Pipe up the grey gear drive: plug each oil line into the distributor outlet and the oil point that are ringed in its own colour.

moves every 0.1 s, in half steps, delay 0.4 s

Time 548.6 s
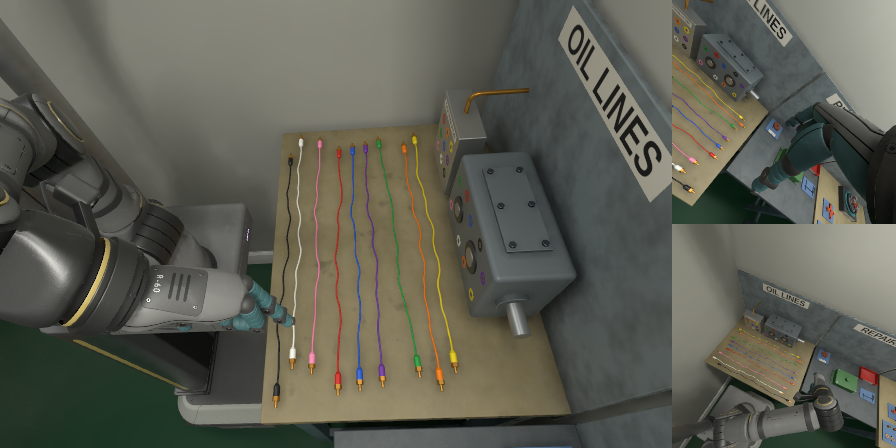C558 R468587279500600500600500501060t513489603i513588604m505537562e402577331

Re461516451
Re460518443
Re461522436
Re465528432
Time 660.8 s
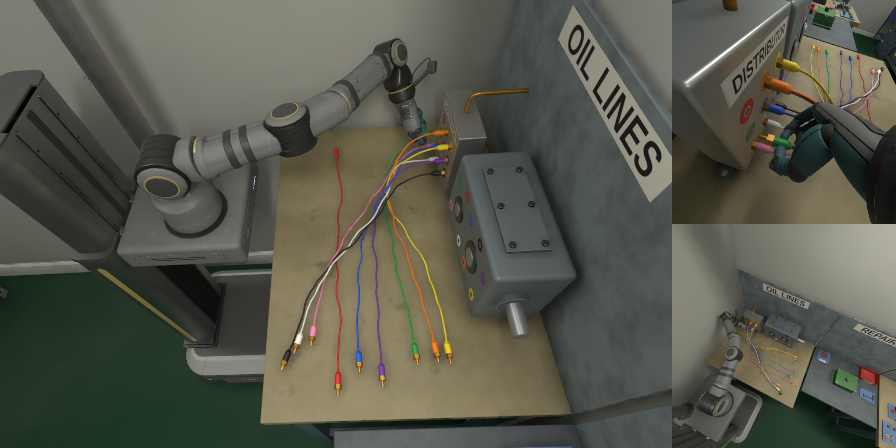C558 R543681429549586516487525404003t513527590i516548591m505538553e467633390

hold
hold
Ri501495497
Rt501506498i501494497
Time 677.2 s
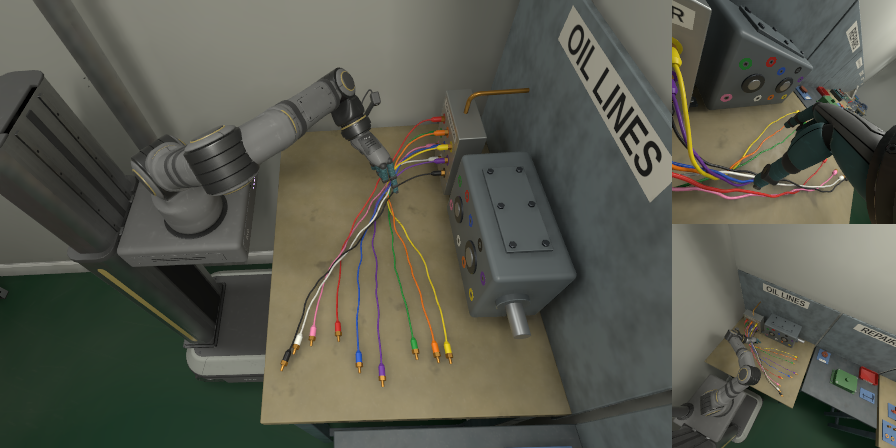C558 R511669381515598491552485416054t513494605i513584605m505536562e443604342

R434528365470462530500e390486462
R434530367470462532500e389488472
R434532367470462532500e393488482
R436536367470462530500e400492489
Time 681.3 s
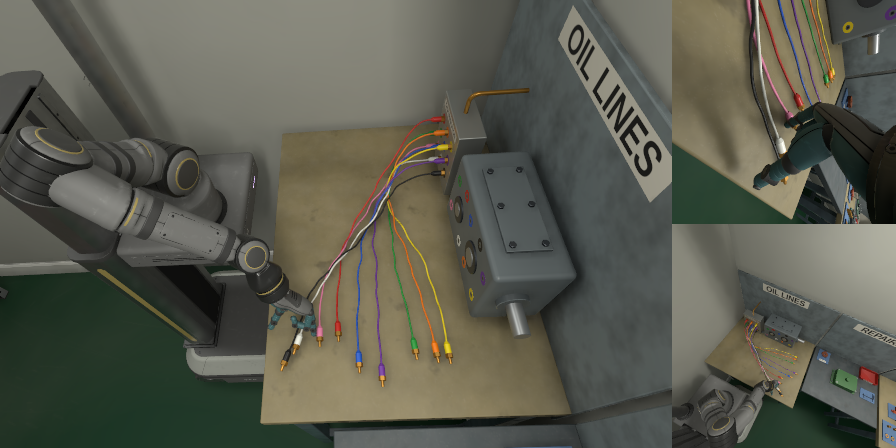C558 R462697312475588460597523489054t513494605i513584605m505536562e394593336

R500494500
hold
hold
hold
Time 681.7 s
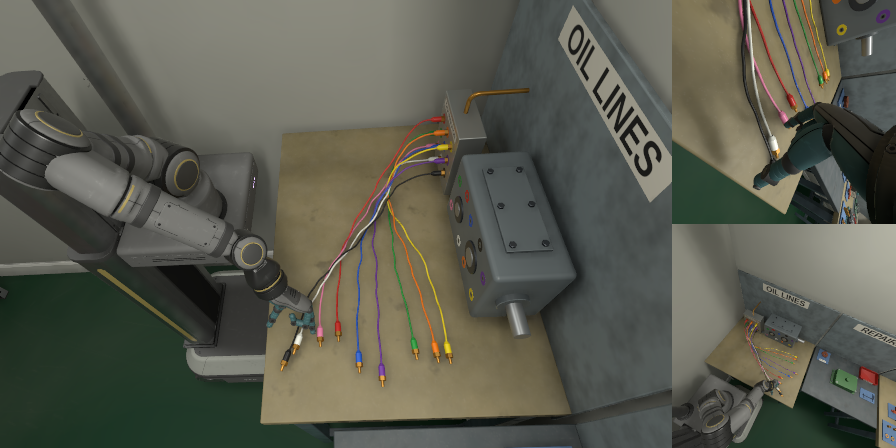C558 R462693312475588460597522489054t513494605i513584605m505536562e394589341

hold
R508494499496500497500t500502500i500498500
R514490498491498493500t500505498i500493495
R520486497489498491500t500509493i500489489
R524488497487498492500t500511488i500489486
R526490495487500490500t500510488i500491490
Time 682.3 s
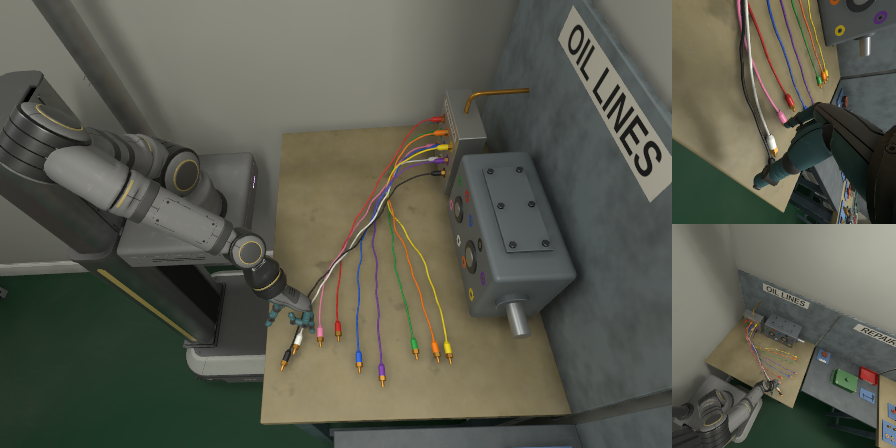C558 R462692312475588460597523489054t513494605i513584605m505536562e394588342

R529494494485498490500t501510491i501490495
R529496494485498490500t501510496i501490499
R529500494485498490500t501509498
R529502494485498490500t500505499i500495500
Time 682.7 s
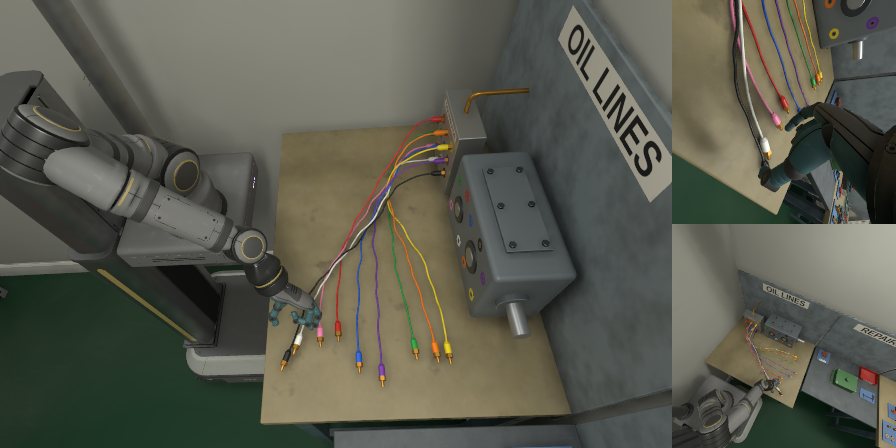C558 R464691311478587455598519489037t513504599i513571596m505536562e393589341

R530506496485498490500t500504500i500496500
R528508496485498490500t499501500i500498499
R528510498484498488500t500504499i501492497m500500499
R528512496484498488500t500501500i500499500m500500501
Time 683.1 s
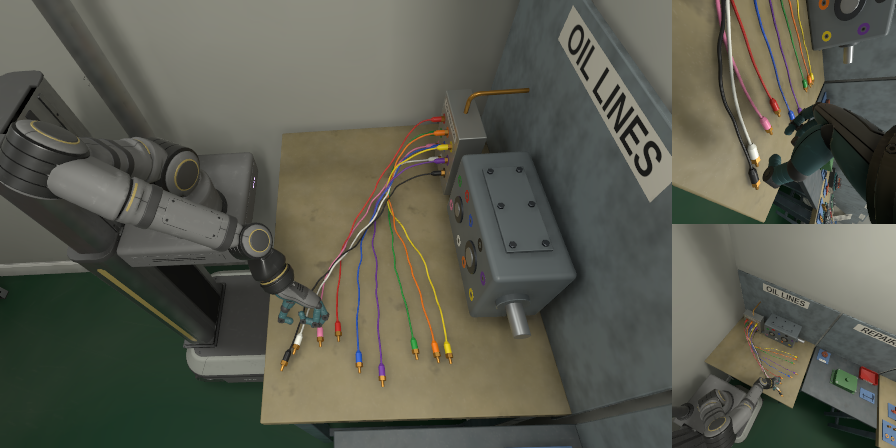C558 R469690310484584448599512488018t514517591i514560592m505536562e393593336

R526512497485500490500t501503499i501497500m500500501e513542460
R520508497489500493500t501510497i501493497m500500498e510532470
R512504500493500495500t500501500i500500501m499500500e506520483
Rt500499501i499504502m500500501
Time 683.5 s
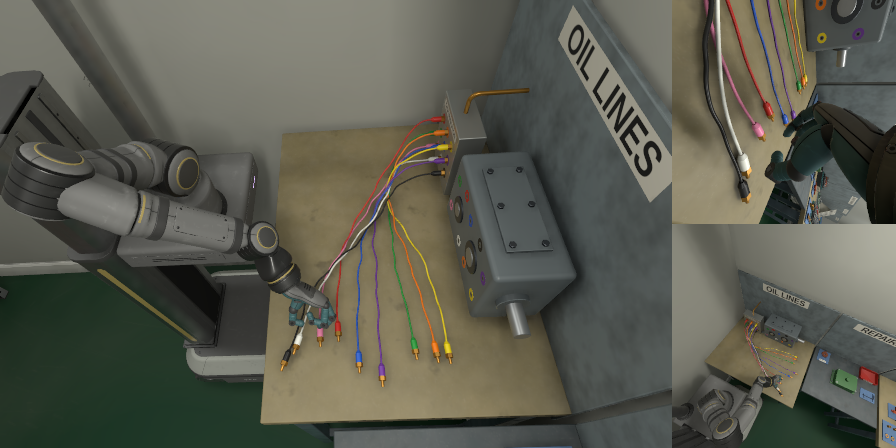C558 R473691309489580441599505488012t514521590i515554590m505536561e395598330

hold
hold
hold
R500510500500492500500t500502500i500497500
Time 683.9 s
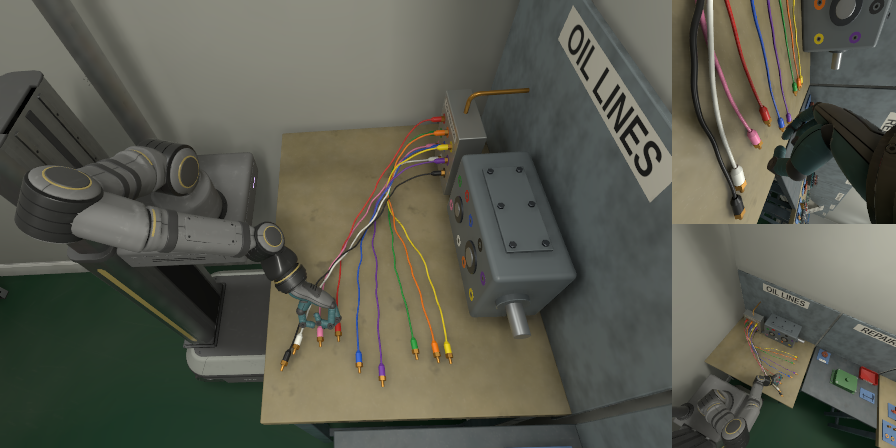C558 R476692309492577436599500488006t514526589i515551590m505536561e396602326

R498520500500486502500i500497499m500500499
R496532501500478502500t501508497i502491496m500500498
R496536501500474502500t500501500i500498499m499500500
R498536500500476500500t501506498i501494498m500500499
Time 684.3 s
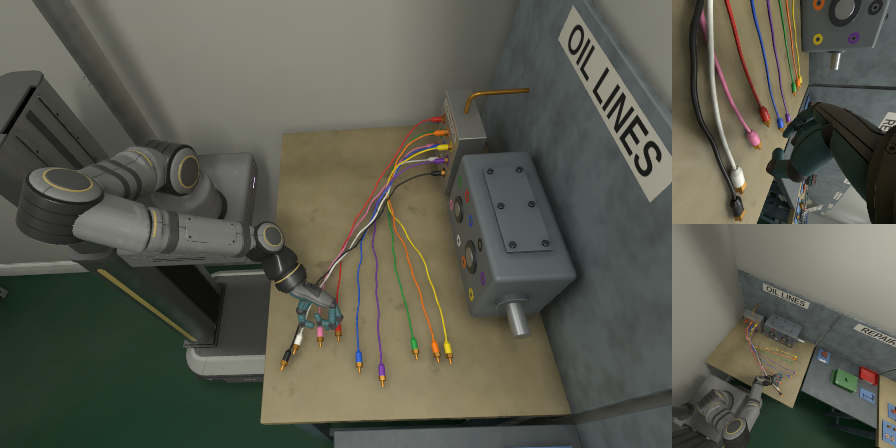C558 R476692309493577436599500488011t514523590i514556592m505536563e396602326

R500532500500482500500t500498501i499503502m500500501
R500528500e492530483
R500526500e496530482
R500524500t500499501
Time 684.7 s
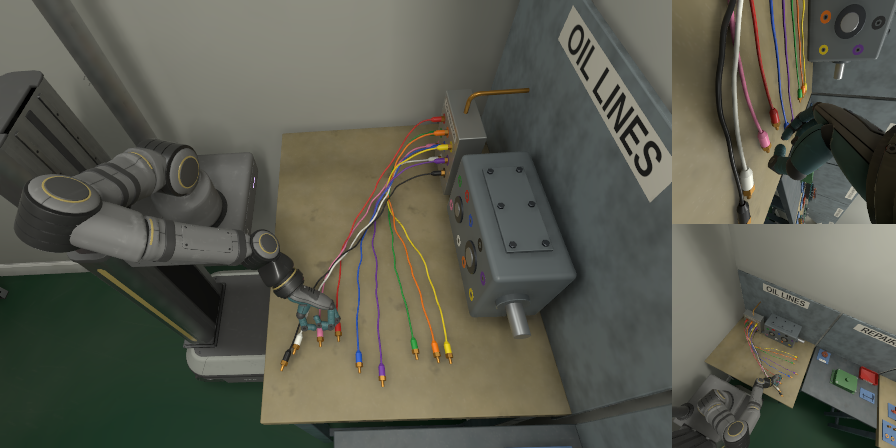C558 R476697309500577436600500501003t515528589i515550590m505536562e394605324

R502520500
hold
hold
hold
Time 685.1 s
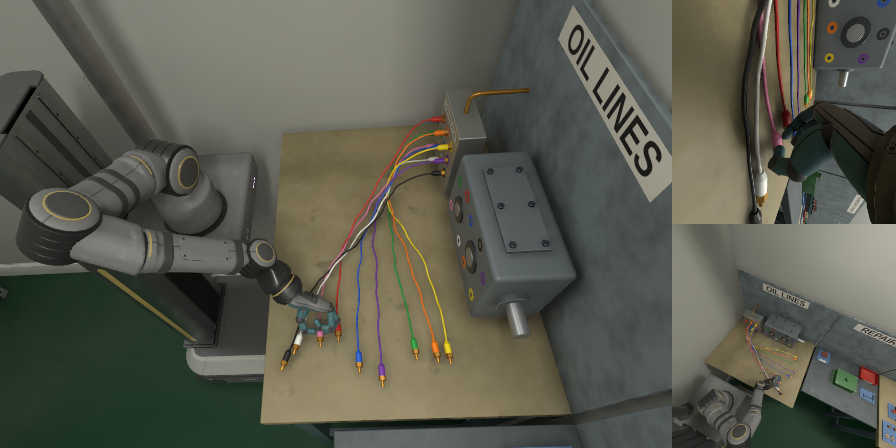C558 R476701309503577436600500505005t515526590i515552591m505536562e393609322

hold
Rt500505500i500496500
hold
Ri501495500
Rt501500499i500498499
Rt501504497i501495497m500500498
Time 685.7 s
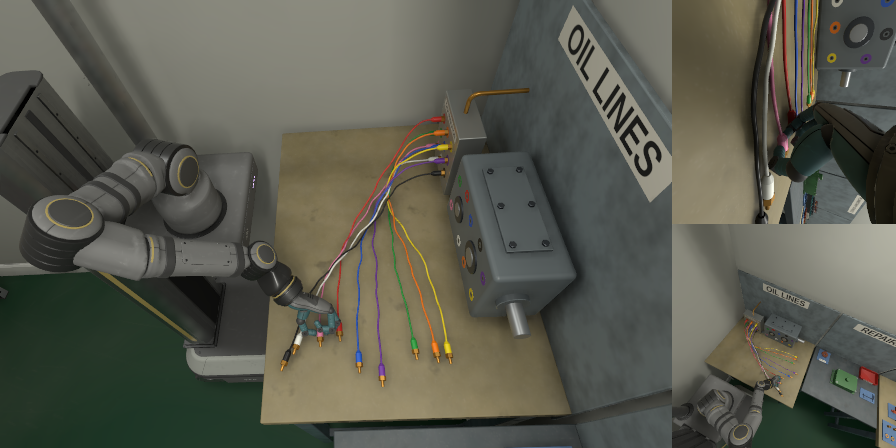C558 R476702309503576436600500505005t514526590i515552591m505536562e393611321

Rt502508495i502491495m500500497
R500496502t502510495
R503478504500498502500i502491496m500500497
R509458511498490502500m500500497
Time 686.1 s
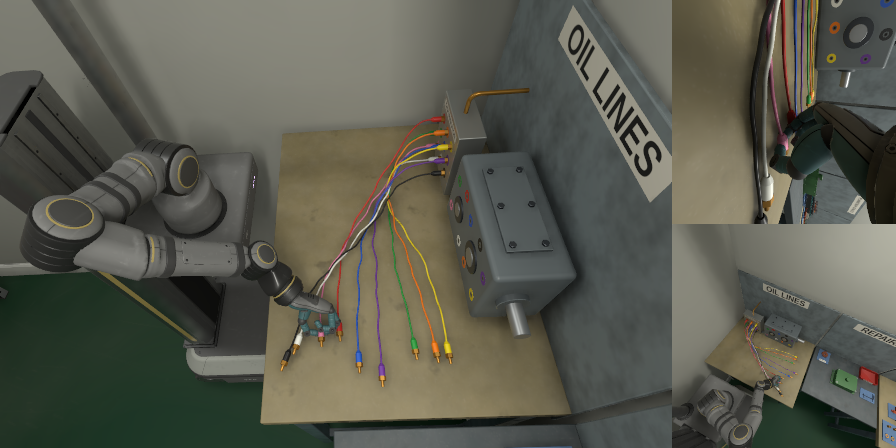C558 R476702309504576436600500505003t514529590i515551591m505536562e393611321

R521436521497478504500t501508496i501492496e502436544
R538430541495464509500t501505498i500495498m500500497e511428551
R553432564493454511500t501504499i500496499
R565442584492446513500m500500497
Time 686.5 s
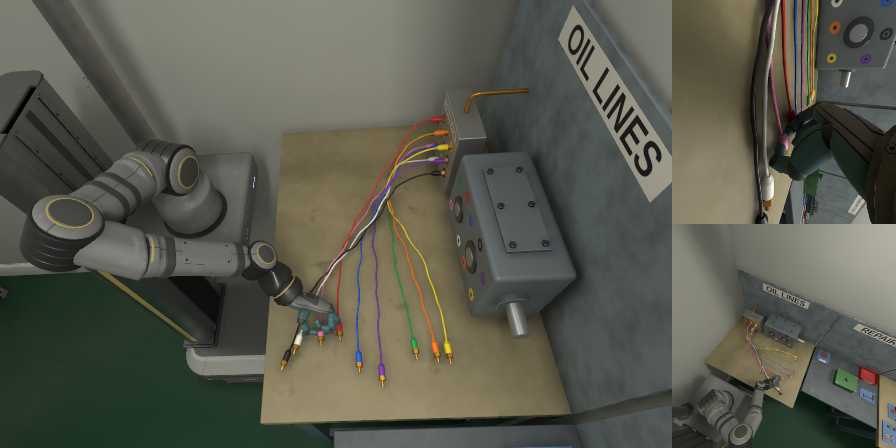C558 R476702309503577436600500506002t515529590i516550591m505536559e393610321

R576456601492442513500t500504498
R581468608492438513500m500501498
R585478612492438513500e571470535
R585484612492438513500e575478535
